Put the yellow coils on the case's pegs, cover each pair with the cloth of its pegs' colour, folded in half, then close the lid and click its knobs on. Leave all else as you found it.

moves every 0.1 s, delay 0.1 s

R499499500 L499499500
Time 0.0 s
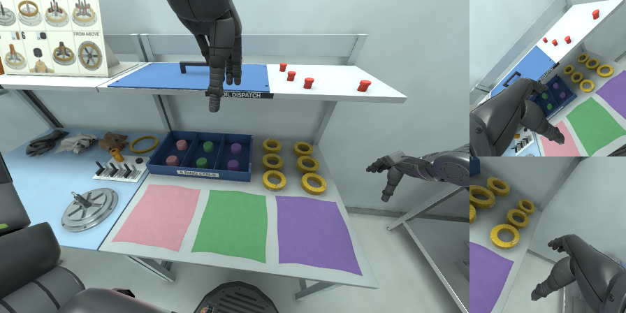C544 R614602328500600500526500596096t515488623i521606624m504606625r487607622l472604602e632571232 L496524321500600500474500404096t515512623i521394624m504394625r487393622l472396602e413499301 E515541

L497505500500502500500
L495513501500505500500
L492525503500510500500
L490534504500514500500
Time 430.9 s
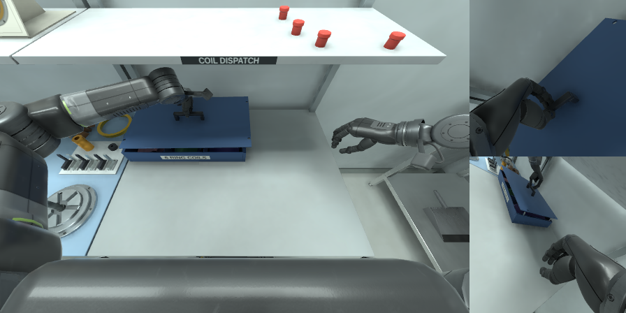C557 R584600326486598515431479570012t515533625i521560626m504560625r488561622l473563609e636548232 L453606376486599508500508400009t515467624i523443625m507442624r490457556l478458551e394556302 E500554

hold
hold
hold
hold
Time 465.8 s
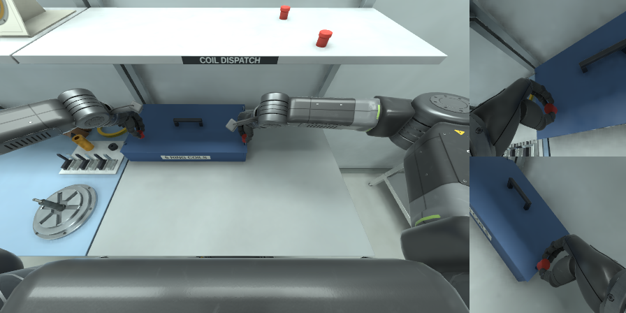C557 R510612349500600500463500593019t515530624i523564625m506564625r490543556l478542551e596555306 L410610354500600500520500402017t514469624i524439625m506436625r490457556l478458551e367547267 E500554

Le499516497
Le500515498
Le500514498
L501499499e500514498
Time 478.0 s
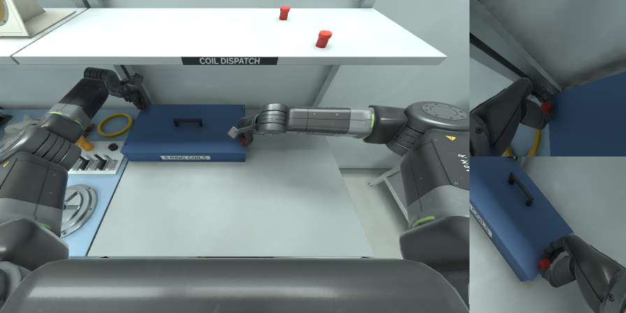C557 R511618349498600500463499593015t515532623i525562625m505562624r490543556l478542551e597559305 L392621403506600501526499403010t516466623i523445624m506437625r490457556l478458551e395569300 E500554

Rt504529488i496485494 Lt499488496m500509497
Rt504527489i497486495m501488494 Lt499489497i499501499
Rt503526490i497487495 Li499502499
Rt503525491i497488496m499489495 Lt499488496
Rt503524491
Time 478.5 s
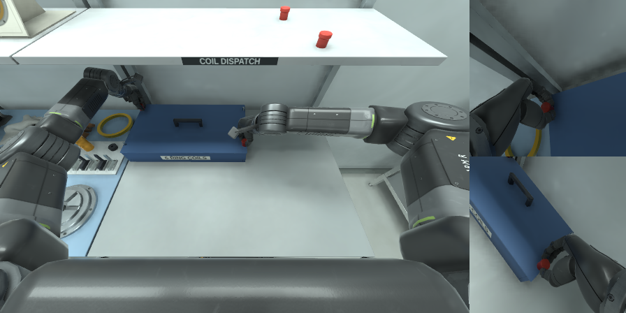C557 R511618348498600500463499593017t515531624i524563625m505562625r490543556l478542551e597559305 L392621403506600501526500403010t516466623i523444623m507437625r490457556l478458551e395569300 E500554

R501496499 Lt499489496i499502499m499508497
R501496499 L498495499
Rt503526490i498487495m500488495 L498494499
R501495499 Lt499487496i499503499m500509497
Lt499486495m500510496
Lt499485495i499504499m500511496
hold
Lt499486496
Lt499488496i499503499m500509497
Rt502520494i498490497m500490496 Lt499491497i499502499m500507498
R501497499t501507498i499497499m500497499 L499496498t500497499i500501500m500502499
R501499499t500499500i500501500m500501500 L500498498t500501500i500499500m500499500
Ri500502500 L500499498t500501500i500499500
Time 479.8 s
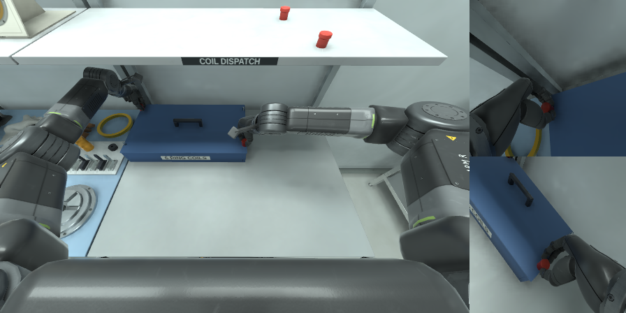C557 R511618349498600501463499593018t515530624i525563625m506562625r490543556l478542551e597559305 L392621403506600501526500403012t516467624i523444624m506436626r490457556l478458551e395570299 E500554

Rt500499500i500502500m500502500 L500499499t500502500i500498500m500499500
Rt500499500i500502500m500503500 Lt500503500i500497500m500498500
Rt500494500i500505500m500506500r500499501l500499501 L500498499t500506500i500491500m500495499r500501501l500501501
R500498499t500492500i499507500m500507500r500499502 L500496499t499509500i500485500m500492499r500501502
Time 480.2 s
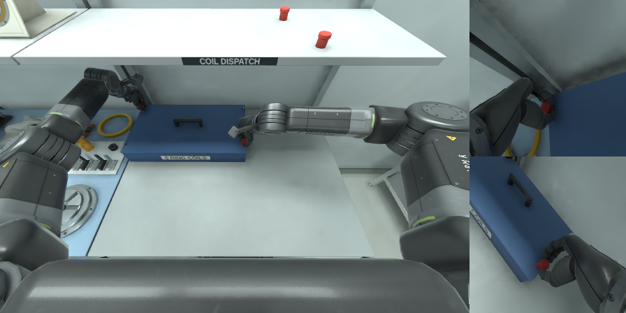C557 R511618349498600501463499593022t515528624i525565625m506565625r490543556l478542551e597559305 L392621403506600502526500404016t516469624i523442624m506434626r490457556l478458551e395570300 E500554

R500495499t500494500r500498506l501498505 L501495499i500486501m500494500r500502506l501502505
R501494499m501503500r500499504l501499504 L501495499i500493501m500497500r500501504l500501504
Rr500499507l501498504 Lt500503501r500503505l501502504
Rl501498503 Lr500502503l501502503
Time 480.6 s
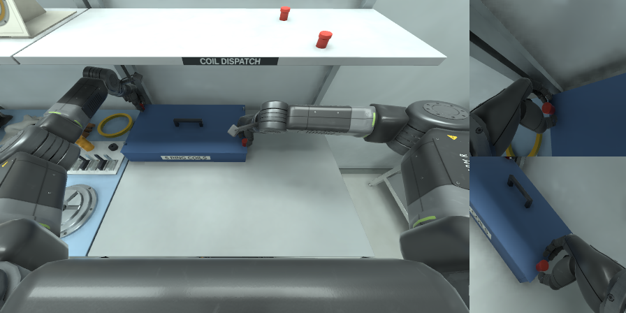C557 R511617349498600501463499593036t515521624i524572625m506572625r490541561l479540555e597558305 L391620403506600501526500404035t515477624i523427625m506427625r490459561l478460555e395569300 E500554

Rr500499503l500499503 Lr500501503l501501503
Rr500500502l500500502 Lr500500502
R501498499 L502495499
R501494499r500500501l500501501 L502489499r500499502l500499501
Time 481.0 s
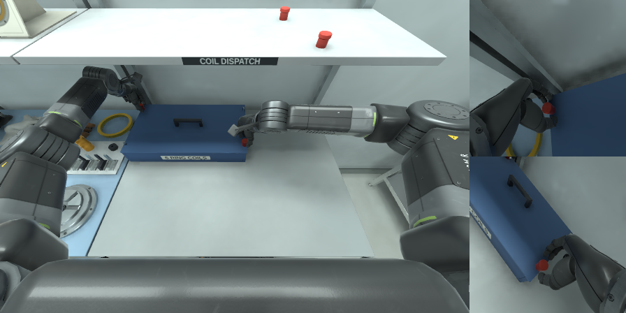C557 R511617349498600501463499593036t515521624i524572625m506572625r490540565l479538558e597558305 L391620403506600501526500404037t515479625i523428625m506427625r490461564l479462558e395569300 E500554

R501490499 L501484499
R501488498 L500481499
R505487496 L502482497
R512487492500501500500 L504485494
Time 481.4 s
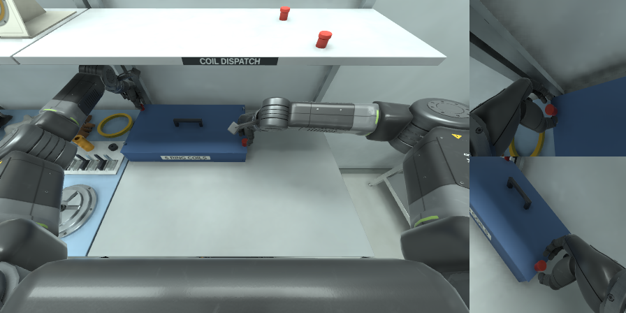C557 R511613349498600501463499593036t515521624i524572625m507572625r490540566l478539559e598557305 L392615403506600501526500404037t515479625i523428625m506427625r490460566l479461559e394567300 E500554

R525489484500502500500e521491487 L506490487e486496489
R538493475500504499500e532492478 L510492481500502502500
R548495470500505499500e539494469 L513494476499503503500
R552497469499504499500e541497462 L515497473499504503500
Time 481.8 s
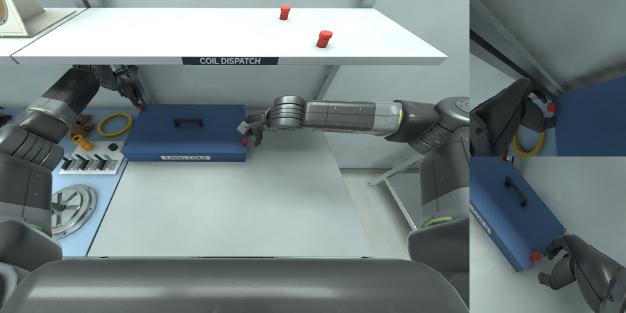C557 R521610342499600501467499594036t515521624i524572625m507572625r490540566l478539559e610553297 L394611398505600502525500403037t515479625i523428625m506427625r490460566l479461559e387566294 E500554

R554497472499504499500e542496456 L515498473499503502500
R554498475499505499500e540496452 L515498474499503502500
R554497478500506499500e537494448 L514499475499503502500
R555497479500505500500 L514499474
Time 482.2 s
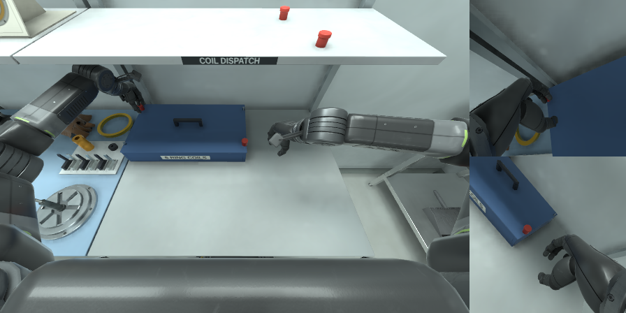C557 R542609331500600500473500596036t515521624i524572625m507572625r490540566l478539559e625552278 L399610388501600500521500402037t515479625i523428625m506427625r490460566l479461559e381566287 E500554

R555495479500505500500 L514498474500503501500
R555496479499505500500 L514498474500503500500
R555496479500505500500 L514498475500503500500
R556496480500505500500 L514499475
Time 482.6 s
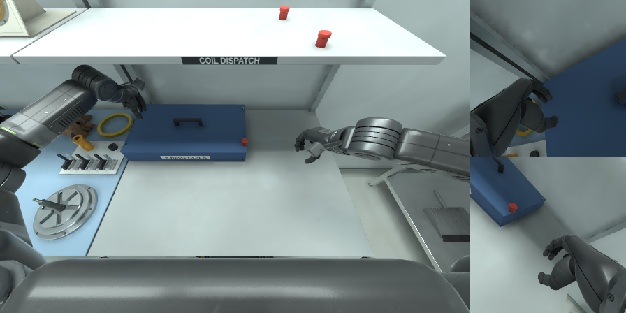C557 R563607323500600500480500598036t515521624i524572625m507572625r490540566l478539559e635551252 L404610378500600501517501402037t515479625i523428625m506427625r490460566l479461559e376566281 E500554

R554492480500505499500 L514499475500503500500
R552485482499505499500 L514499475
R545472485500505500500 L514499475499503500500
R533459490500503500500 L514499476499502499500
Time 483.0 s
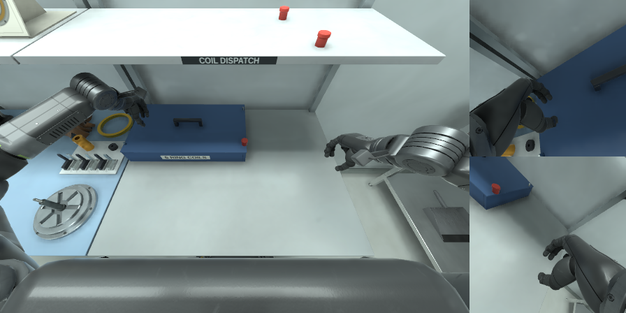C557 R584603316500600500487500599036t515521624i524572625m507572625r490540566l478539559e636549227 L410610369499600501514501401037t515479625i523428625m506427625r490460566l479461559e372565276 E500554

R524449494500502500500e498505480 L514499476499503499500
R519445497499502500500 L513500476
R517444497499502500500 L515500477500503500500
R516444497499502499500 L516500478500503500500
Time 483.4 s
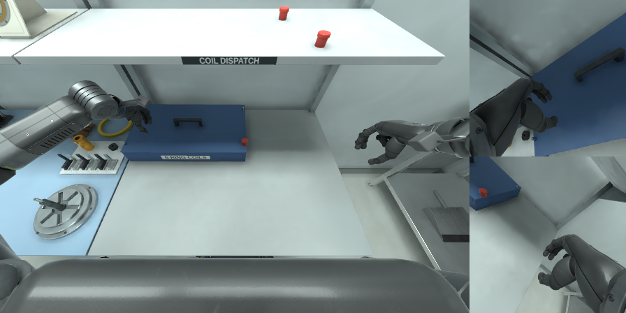C557 R594584313500600501490499600036t515521624i524572625m507572625r490540566l478539559e635551222 L415610359500600500511500401037t515479625i523428625m506427625r490460566l479461559e370564271 E500554

R511443498 L518500479500504500500
R504442500500501500500 L519499480499504500500
R497442502500500500500 L521499482499504500500
R492442503500499500500 L522500484500505500500
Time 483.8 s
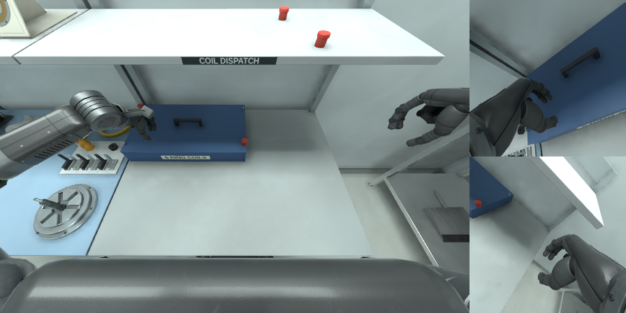C557 R598561312500600501492499600036t515521624i524572625m507572625r490540566l478539559e636549231 L423610351500600500506500400037t515479625i523428625m506427625r490460566l479461559e369564269 E500554

R489442504499498500500 L524500486500506500500
R488443504499498500500 L524500487500506500500
R487443504500498500500 L525500487499505499500
R487442504e489470544 L525500486499505499500e504501508
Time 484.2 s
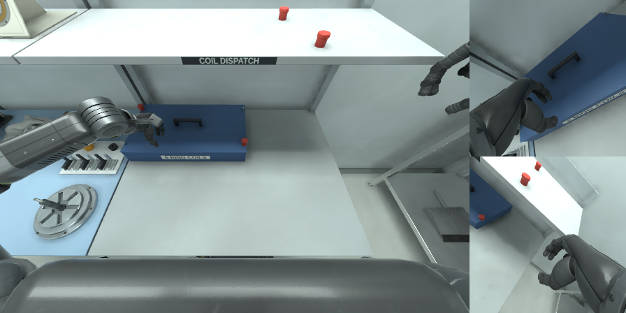C557 R594539313500600500489500599036t515521624i524572625m507572625r490540566l478539559e635541249 L432610344499600501498501400037t515479625i523428625m506427625r490460566l479461559e370566270 E500554

R483447510500498500500 L524500486500505500500
R477456521 L524499487500506500500
R471471534e479469538 L525499487500506500500
R468486543500499499500e479474532 L525499488500506500500
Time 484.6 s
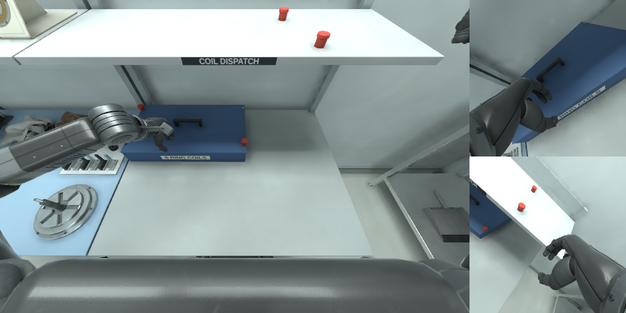C557 R586519319500600500487500599036t515521624i524572625m507572625r490540566l478539559e628529266 L442610339500600500491500400037t515479625i523428625m506427625r490460566l479461559e372567274 E500554

R466496547e479480530 L525499487500505500500
R465500548e476486535 L525498487500506500500
R466501547e474488535 L525498488500506500500
R466501548e472489534 L526498488500507500500
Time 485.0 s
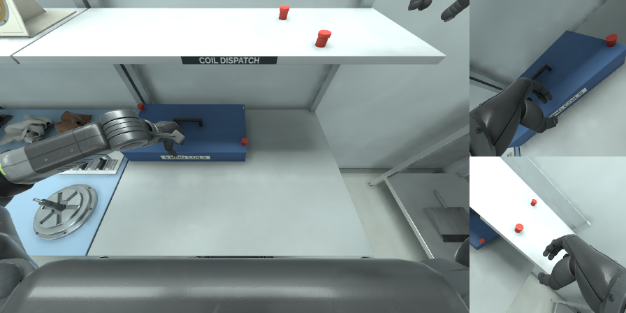C557 R574517337501600500486500599036t515521624i524572625m507572625r490540566l478539559e619522279 L452609334500600501483500401037t515479625i523428625m506427625r490460566l479461559e375569279 E500554

R466500548501499501500 L526497488500507500500
R466500548 L525496487499507500500
R466500547 L525496488499506500500
R466500547 L526496487500506499500
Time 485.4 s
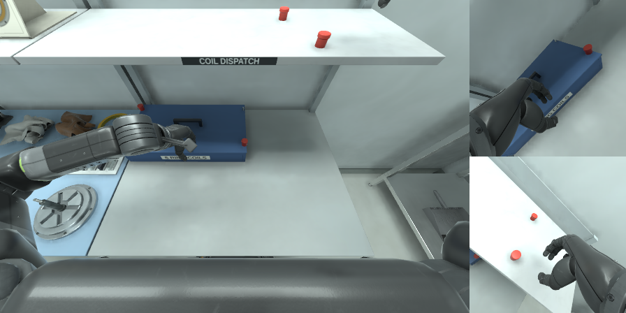C557 R561518356500600500485500599036t515521624i524572625m507572625r490540566l478539559e606518292 L462609329500600500474500403037t515479625i523428625m506427625r490460566l479461559e380572285 E500554

R466499547501499500500 L526496488500506499500
R466499547 L526496488500507500500
R473499537 L521497490500506500500
R486500519 L511498494
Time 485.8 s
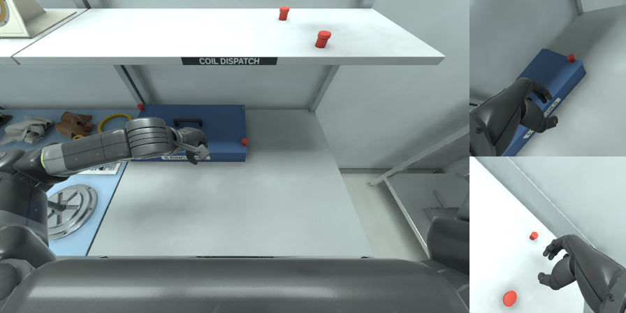C557 R547518375500600499484500599036t515521624i524572625m507572625r490540566l478539559e589515302 L472608324500600500466500406037t515479625i523428625m506427625r490460566l479461559e387575291 E500554

R497499504501500500500
hold
R502498497
hold
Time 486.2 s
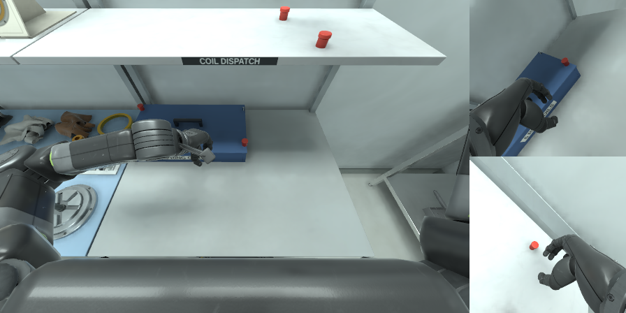C557 R545518378500600500484500599036t515521624i524572625m507572625r490540566l478539559e588515303 L474607323500600500465500406037t515479625i523428625m506427625r490460566l479461559e387575292 E500554

hold
L499500500
R499498499 L499500500
hold
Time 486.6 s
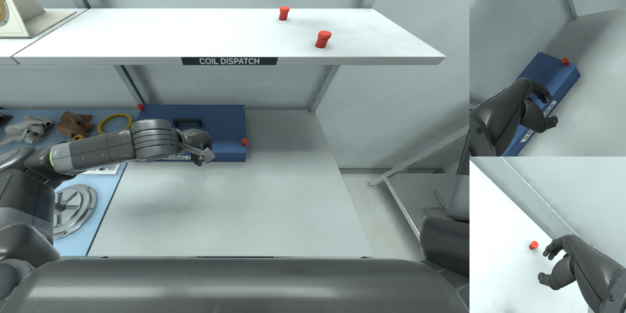C557 R545518378500600500484500599036t515521624i524572625m507572625r490540566l478539559e588515302 L473608324500600500465500406037t515479625i523428625m506427625r490460566l479461559e387575291 E500554

hold
hold
R487500517e478494506 L510498494500502500500e507498508
R475502534 L519497490500505500500
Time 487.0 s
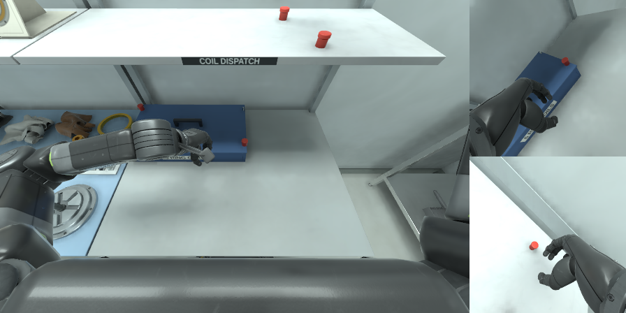C557 R545518379500600500484500599036t515521624i524572625m507572625r490540566l478539559e585514303 L473608324500600500465500406037t515479625i523428625m506427625r490460566l479461559e388575292 E500554

R470506537 L522496490500506500500
R476511528 L517497492500505500500
R487514515 L513497493
R495514505 L510498494501502500500
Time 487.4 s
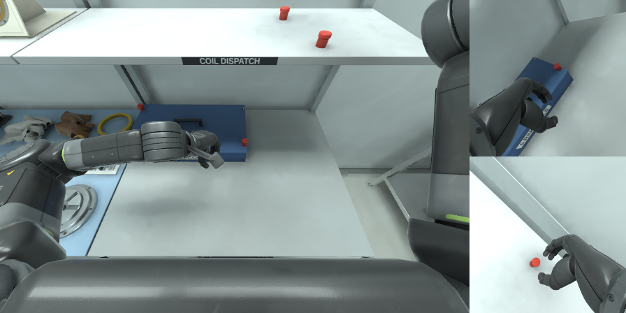C557 R536520391500600499484501599036t515521624i524572625m507572625r490540566l478539559e571512307 L481607320500600500459500409037t515479625i523428625m506427625r490460566l479461559e393575296 E500554

R500509500 L506498496
hold
hold
hold
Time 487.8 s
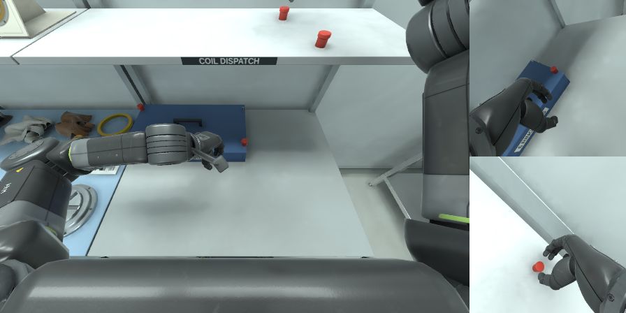C557 R534524393500600500484500599036t515521624i524572625m507572625r490540566l478539559e570515309 L483606319500600501457501410037t515479625i523428625m506427625r490460566l479461559e394576298 E500554

hold
hold
R501499498 L501499498
R502498497
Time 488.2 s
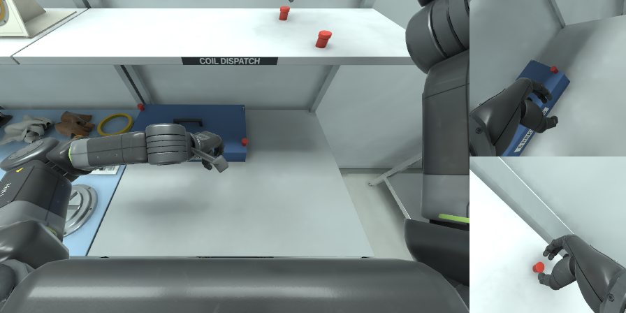C557 R534524393500600500484500599036t515521624i524572625m507572625r490540566l478539559e570515308 L483606319500600500457500410037t515479625i523428625m506427625r490460566l479461559e395576297 E500554

L501499498
hold
R500499499
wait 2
R500501498
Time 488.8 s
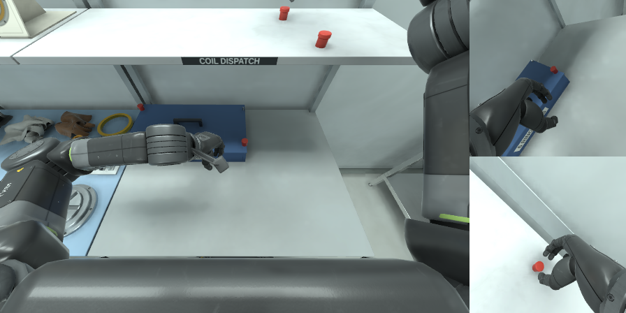C557 R535524392500600500484500599036t515521624i524572625m507572625r490540566l478539559e571515308 L483606319500600500457500410037t515479625i523428625m506427625r490460566l479461559e395576298 E500554

R500504498
R500507499
R501510499
R501512499
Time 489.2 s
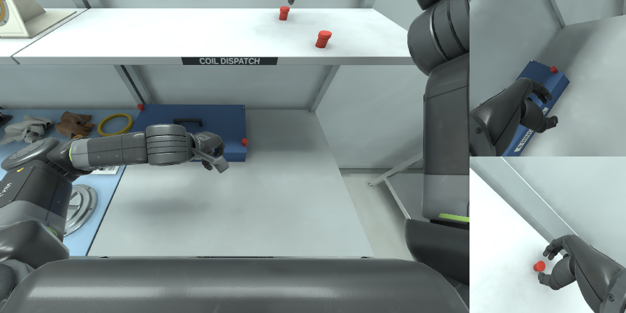C557 R534526392500600500484500599036t515521624i524572625m507572625r490540566l478539559e573516309 L483606319500600500457500410037t515479625i523428625m506427625r490460566l479461559e395576298 E500554

R501512499
R500509499
R500505499
R500502499
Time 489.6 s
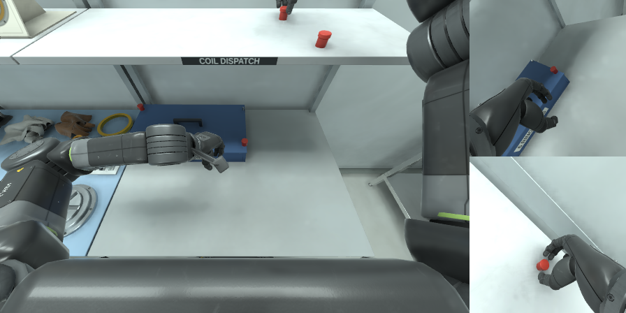C557 R534531392500600500484500599036t515521624i524572625m507572625r490540566l478539559e575519309 L483606319500600500457500410037t515479625i523428625m506427625r490460566l479461559e395576298 E500554

R500500499
hold
hold
Rt500506500i500494500m500494500
Rt500511500i500489500m500489500
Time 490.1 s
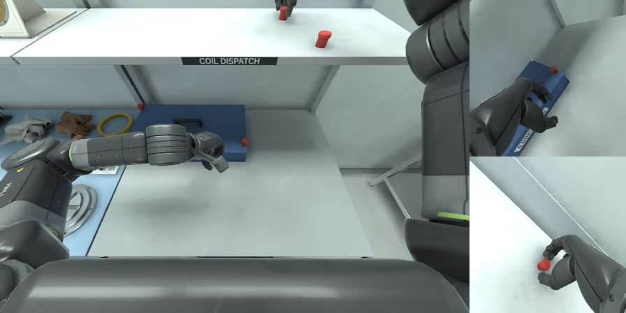C557 R534532393500600500484500599034t515522624i524571625m507571625r490540566l478539559e575519309 L483606319500600500457500410037t515479625i523428625m506427625r490460566l479461559e395576298 E500554

Rt501504500i499498500m500498500
Rt501508498i499496499m500497499r500500497l501500498
Rt500499500i500495500m500499500r499500500l501500500
Rt500503499i500496499m500496499
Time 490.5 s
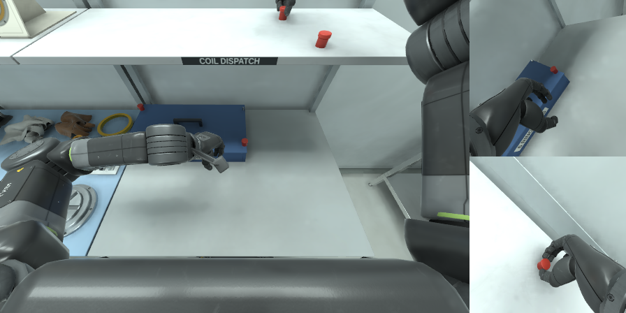C557 R534532393500600500484500599021t515529624i524565625m507566625r490540565l479539558e575519309 L483606319500600500457500410037t515479625i523428625m506427625r490460566l479461559e395576298 E500554

Rt500506499i500496499m500495499r500500499l500500499
Rt501508498i499498499r501500497l500500497
hold
Rt501508498r500500497l501501497
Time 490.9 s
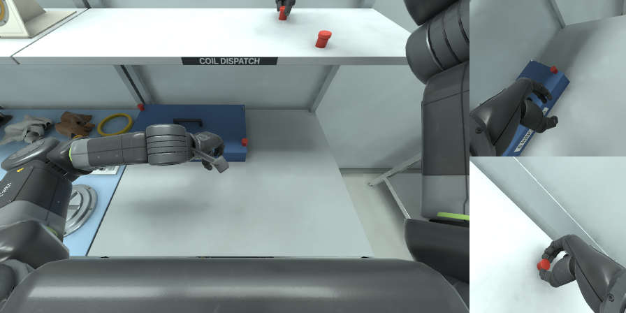C557 R534532393500600500484500599019t515529624i524564625m507564625r490540563l479539556e575519309 L483606319500600500457500410037t515479625i523428625m506427625r490460566l479461559e395576298 E500554

Rt501507499i500496499r500500497
Rl501501498
Rr500500497l500500498
hold
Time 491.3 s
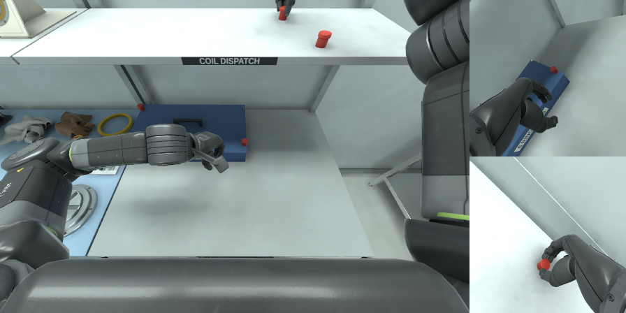C557 R534532393500600500484500599019t515529624i524564625m507564625r490540559l479540553e575519309 L483606319500600500457500410037t515479625i523428625m506427625r490460566l479461559e395576298 E500554

hold
Rt501507498r499501498l500501499
Ri499496499
Rt501508498l500501499
Rr500501499l500501499
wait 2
R500497498r500501499
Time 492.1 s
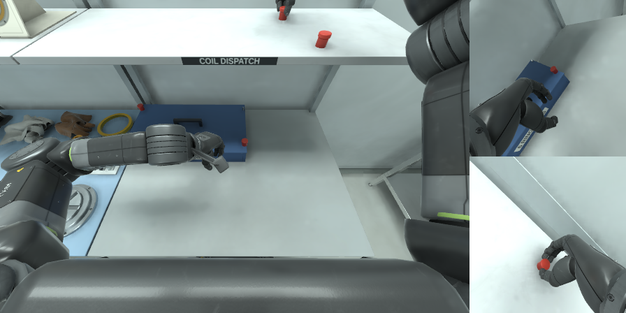C557 R534532393500600500484500599019t516530624i524564625m507564625r490542557l478542551e575519309 L483606319500600500457500410037t515479625i523428625m506427625r490460566l479461559e395576298 E500554

R501493498 L501498499
R501486498 L505495497500501500500
R503480495 L509490496500503500500
R511475483 L515484493500505500500
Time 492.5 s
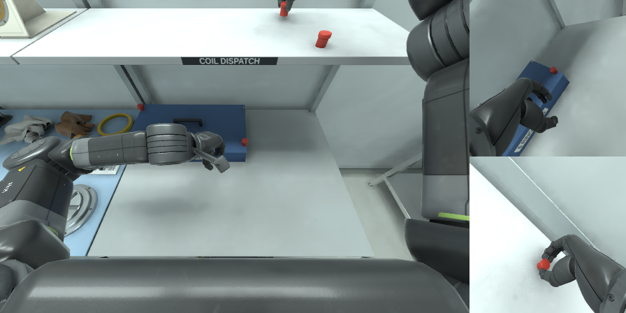C557 R535527392500600500484500599019t516530624i524564625m507564625r490542556l478542551e573517309 L485605318500600500456500410037t515479625i523428625m506427625r490460566l479461559e397575299 E500554

R522473470e527489487 L519479492500506500500
R531480459e545494481 L523476491500506500500
R535490454 L523475492500506500500
R536498452 L520474493500506501500
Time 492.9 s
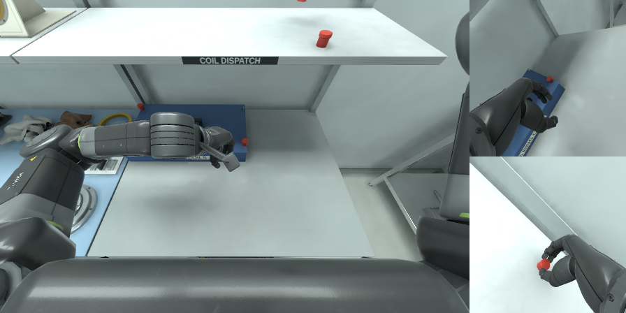C557 R545520378500600501484499599019t516530624i524564625m507564625r490542556l478542551e588515302 L492596315500600500449500414037t515479625i523428625m506427625r490460566l479461559e405571306 E500554

R535499452499501500500 L517472495500505500500
R534500452 L514471496500504500500
R532499453 L511470497500504500500
R533499452e538509470 L509469497500503500500
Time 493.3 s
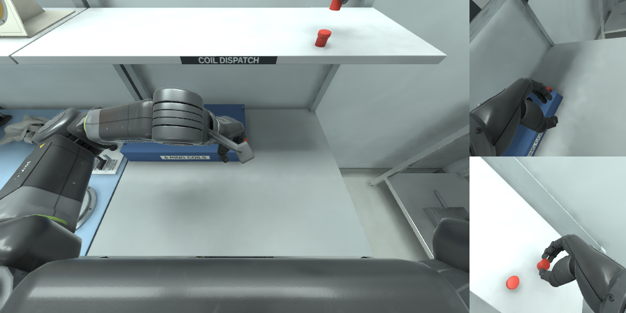C557 R558520360500600501485499599019t516530624i524564625m507564625r490542556l478542551e606519292 L498585314500600500443500418037t515479625i523428625m506427625r490460566l479461559e412565311 E500554

R533498452e536508467 L508468498500503500500
R534499452499501500500 L507468499500503500500
R533498452 L507468499500503500500e507469506
R533499453 L506468500500502500500e503463504
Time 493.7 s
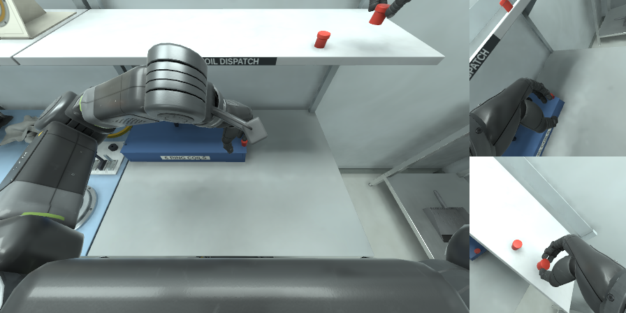C557 R571520342500600500486500599019t516530624i524564625m507564625r490542556l478542551e619523279 L502573314500600500440500420037t515479625i523428625m506427625r490460566l479461559e416556315 E500554

R532498453 L506468500500502500500e505466503
R533498452500500500500 L506467500500502499500
R532500453500501500500 L507468499500503499500
R531509457 L506468500500503500500
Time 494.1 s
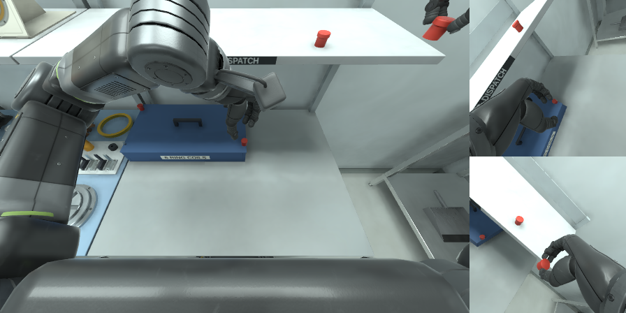C557 R584520323500600501487499599019t516530624i524564625m507564625r490542556l478542551e628529265 L504561314500600500437500422037t515479625i523428625m506427625r490460566l479461559e419544316 E500554

R528521463499501500500 L506469501500503500500e507473499
R522537476499501500500 L506468501500502500500e503466496
R515548488499502500500 L506468501500502500500
R510555496 L505468501500502500500
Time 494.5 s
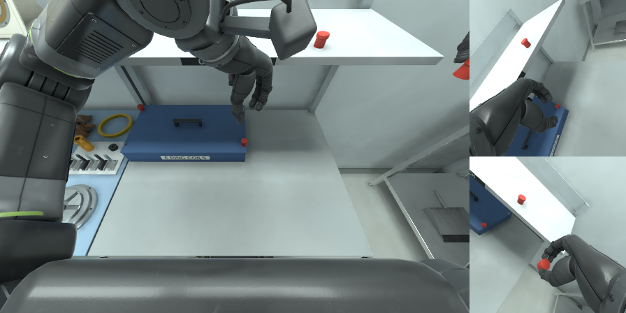C557 R594534313500600500489500599019t516530624i524564625m507564625r490542556l478542551e635540249 L507549315500600500435500424037t515479625i523428625m506427625r490460566l479461559e421533315 E500554

R508555498500502500500 L506468502500503500500
R507555499500502500500 L506468502500503500500
R507555499 L506468502
R504555499500501500500e500515464 L506469502500502499500
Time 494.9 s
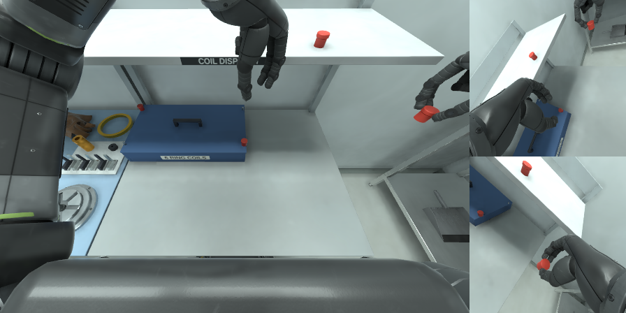C557 R597556312500600500491500600019t516530624i524564625m507564625r490542556l478542551e636548233 L510536315499600500432499427037t515479625i523428625m506427625r490460566l479461559e426526314 E500554

R500556500e497513470 L506469502500503499500e512479495
R493555502 L507470503501503500500e506475492
R487554504501499500500 L509470506501503500500e507471490
R484554505 L513476511500503500500e510475491
